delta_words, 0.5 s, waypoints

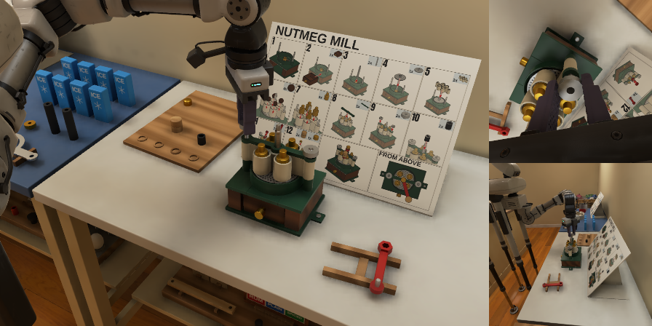R -2 474 756, -1 100 0, -28 0 96, 26. Base. Camera 645, -1 60 80, 100 1 0

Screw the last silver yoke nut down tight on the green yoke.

R left 1 down 13 tipright 1 close 26 B500500500
